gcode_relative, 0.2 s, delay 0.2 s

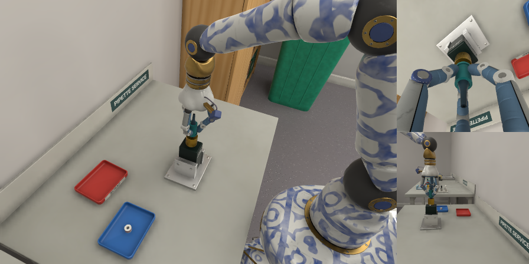R 490 -69 946, 0 0 -100, 92 38 0, 18, tips 0 -15 146, 15 9 146, -15 9 146. Base. Camera 319 432 1433, 21 -69 -69, -93 -37 9

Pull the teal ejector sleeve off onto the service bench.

G91 G1 X-0.5 Y0.6 Z20.2 A0.0 B0.0 C-3.4 S15.1
